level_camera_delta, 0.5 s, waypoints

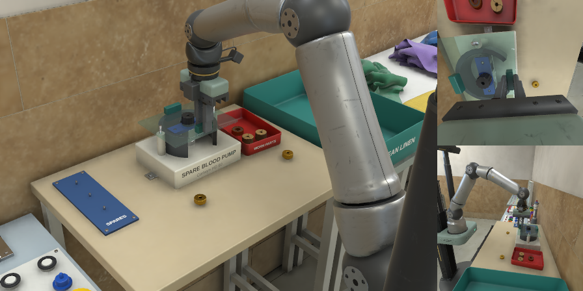R -25 587 1061, 0 100 0, 66 0 -75, 13. Camera 710, 1 52 86, 100 -1 0

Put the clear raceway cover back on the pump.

R500500500500500500510
